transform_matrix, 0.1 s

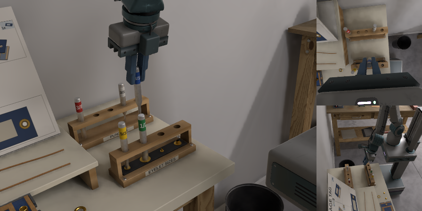R 413 354 189, 28 2 -96, 6 -100 0, 14. Camera -175 662 448, 76 -47 -45, -55 -83 -6
matrix: 0.957 0.064 0.282 0.413 0.062 -0.998 0.018 0.354 0.283 0.000 -0.959 0.189; gripper: 0.014

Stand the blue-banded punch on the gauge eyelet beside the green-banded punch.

matrix: 0.959 0.064 0.277 0.374 0.062 -0.998 0.015 0.338 0.277 0.002 -0.961 0.178; gripper: 0.000
